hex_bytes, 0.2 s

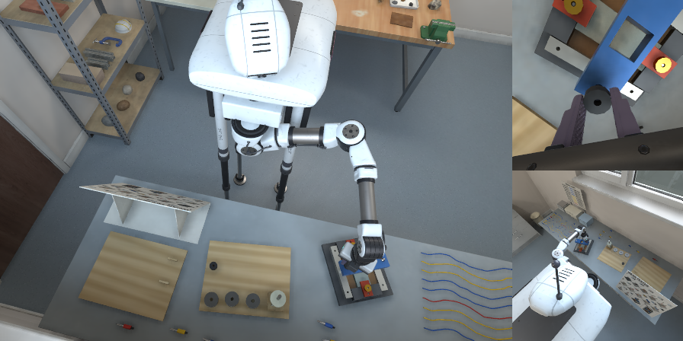R 369 1131 244, 0 100 -2, 82 -1 -57, 30. Base. Camera 1284, 3 87 49, 100 -3 0

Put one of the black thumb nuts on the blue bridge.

8027FD839800800800FFF800800800
